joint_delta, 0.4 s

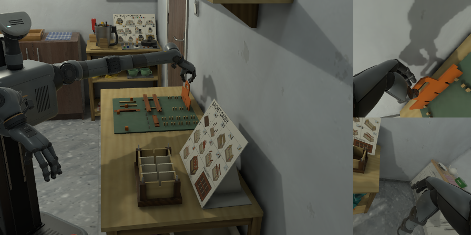R joints 25 65 5 124 62 -98 35, 535 -336 273, 0 0 -100, 100 0 0, 96, tips 17 -13 122, 29 106 123, 6 107 125, -18 107 121. L joints 14 85 0 41 63 -57 -9, 357 912 164, -22 26 -94, -78 -63 1, 16, tips 17 -31 124, 25 -63 125, 6 -63 125, -13 -40 67. Torso joints 540. Base. Camera 1363 -1011 879, -45 80 -40, 87 49 2

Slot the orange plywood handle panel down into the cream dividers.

R499500502501500500500500 L495483498486493532501501t500500500i501499500m500500500r500500499 B500500500
